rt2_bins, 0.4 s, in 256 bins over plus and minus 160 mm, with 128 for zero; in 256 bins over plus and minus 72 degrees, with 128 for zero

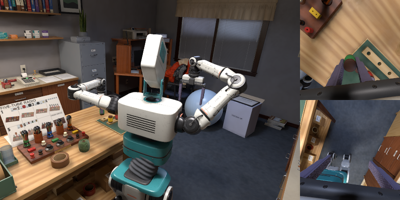R 340 -150 406, 0 0 -100, 0 -100 0, 128. L 341 576 152, 1 1 -100, 80 60 1, 36. Base. Camera -876 -411 884, 85 38 -37, 43 -90 5

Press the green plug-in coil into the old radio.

0 128 128 128 128 128 128 0 56 153 125 128 128 128 202 128 128 128
